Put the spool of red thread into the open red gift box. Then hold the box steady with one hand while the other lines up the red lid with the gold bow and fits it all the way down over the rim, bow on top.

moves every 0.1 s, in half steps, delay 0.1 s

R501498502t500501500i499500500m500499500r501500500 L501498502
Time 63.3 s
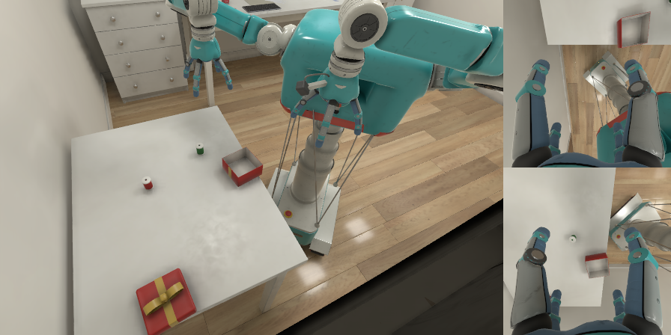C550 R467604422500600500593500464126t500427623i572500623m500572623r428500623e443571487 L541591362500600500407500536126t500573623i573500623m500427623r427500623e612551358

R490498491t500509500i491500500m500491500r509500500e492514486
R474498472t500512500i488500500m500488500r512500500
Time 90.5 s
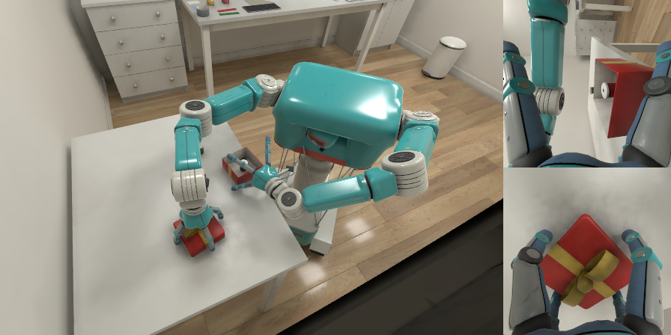C550 R465666332500600500557500418124t500432623i569500623m500569623r431500623e459626403 L499652385444514582564570532126t500598605i599500605m500401606r401500605e596618348

Li499500500m500501500
Lr500500499
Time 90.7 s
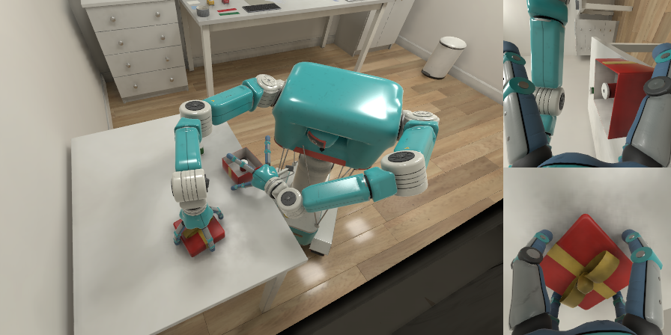C550 R465666332500600500557500418124t500432623i569500623m500569623r431500623e459626403 L498652385444514582564570532126t500596606i599500606m500401606r401500606e596618348

Li501500499m500499499r496500496
Lt500499501i505500495m500495495r494500494
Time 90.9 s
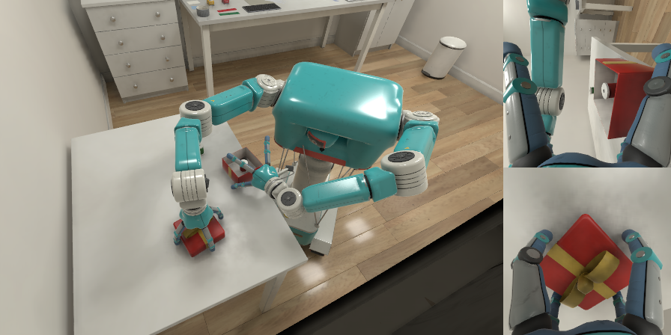C550 R465666332500600500557500418124t500432623i569500623m500569623r431500623e459626403 L498652385444514582564570532126t500596606i597500608m500403608r404500609e596618348

Lt500496504i501500499m500499499r498500499
Lt500499500i501500499m500499499
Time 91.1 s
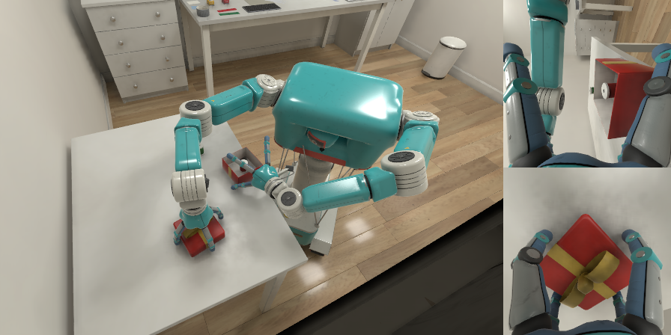C550 R465666332500600500557500418124t500432623i569500623m500569623r431500623e459626403 L499652385444514582564570532126t500596607i598500607m500402607r401500606e596618348

Lt500501499i498500501m500501501
Rt500503500i497500500m500498500r503500500 Lt500499500i496500503m500504503r505500503
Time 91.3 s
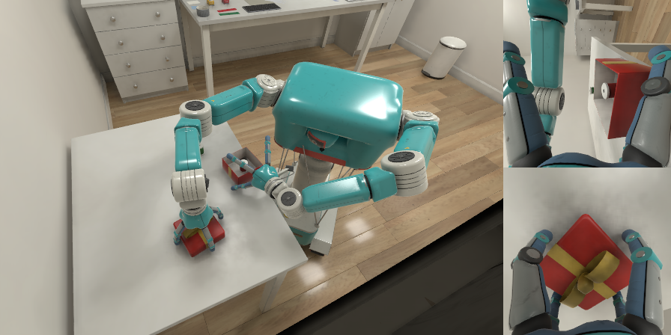C550 R465666332500600500557500418124t500432623i569500623m500569623r431500623e459626403 L499652385444514582564570532126t500594608i599500606m500401606r402500607e596618348

Rt500505500i495500500m500495500r506500500 L501500502t500490508i490500507m500509506r512500508
Rt500505500i495500500 L501502502t500488509i488500508m500509506r512500508
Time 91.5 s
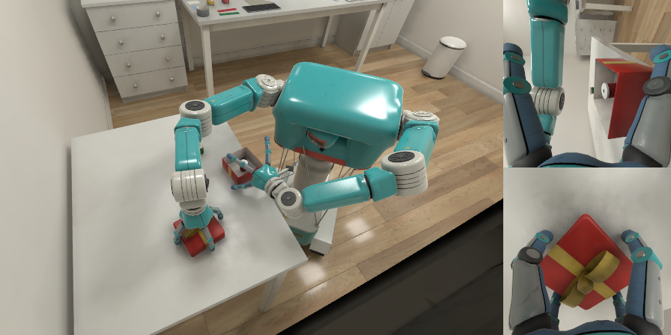C550 R465666332500600500557500418121t500433623i567500623m500567623r433500623e459626403 L499652385444514582564570532126t500594608i596500608m500404608r405500609e596618348

Ri495500500m500495500r505500500 L501504502t500489508i489500507m500510506r512500508
Rt500502500i495500500m500496500r505500500 L501504502i490500506m500510507r511500507
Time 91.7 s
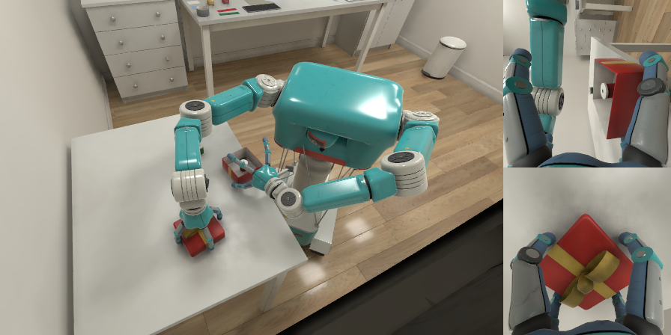C550 R465666332500600500557500418114t500437623i564500623m500564623r437500623e459626403 L499653385444514582564570532126t500585615i588500613m500410612r413500614e596619348

Rt500502500i495500500m500495500r505500500 L501504502t500497503i494500504m500511507r505500503
Rt500503500i495500500m500496500r505500500 L501504502t500501500i496500503m500505504r499500500
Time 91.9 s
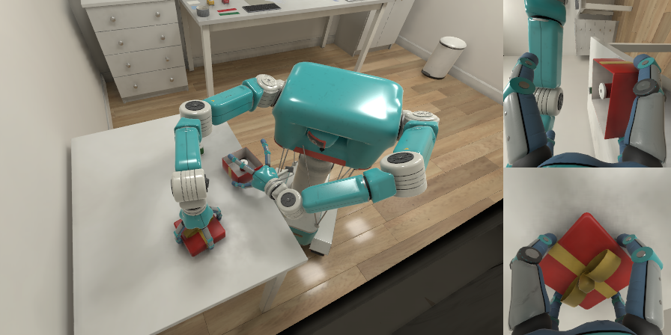C550 R465666332500600500557500418110t500438623i561500623m500561623r439500623e459626403 L499654385444514582564570532126t500582617i583500617m500416616r418500618e596619348

Rt500503500i500500501m500495500r500500501 L501504502t500502499i496500503m500505503
Rt500500501i498500500m500499500r502500500 L501504502t500498501i498500501m500504502r504500502
